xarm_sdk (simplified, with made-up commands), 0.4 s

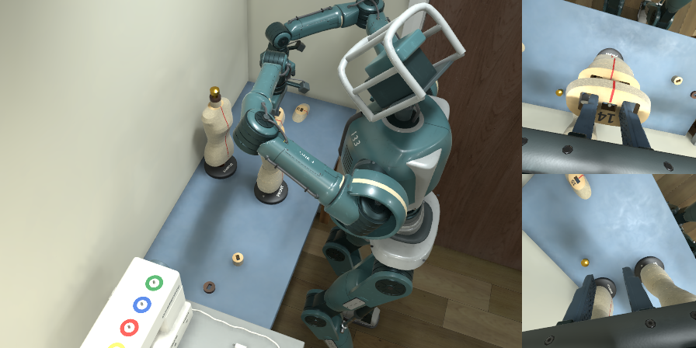R 440 -290 291, 0 -1 -100, -91 42 0, 38. L 388 -101 351, 0 0 -100, 0 100 0, 29. Base. Camera 14 1032 1567, 21 -59 -78, -94 -34 0
right.set_servo_cartesian([440.2, -290.0, 291.5, -180.0, -0.6, -114.7])
right.set_gripper_position(291)
left.set_servo_cartesian([388.0, -100.6, 350.9, -179.9, 0.1, 180.0])
left.set_gripper_position(225)
base.move(0.0, 0.0, 0.0)

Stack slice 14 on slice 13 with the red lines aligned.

left.set_servo_cartesian([387.8, -100.2, 308.7, -179.9, 0.2, 179.9])
left.set_gripper_position(199)
base.move(0.0, 0.1, 0.0)
